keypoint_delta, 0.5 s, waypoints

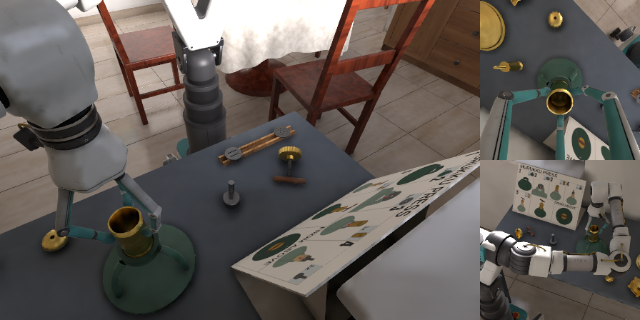R -171 399 215, 0 100 0, 73 0 68, 44, tips 0 -28 198, 24 14 199, -24 15 199. Camera 560, 1 74 67, 100 -2 0

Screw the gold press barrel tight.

R500499499499500558500500442t500516496i477487493m521487493
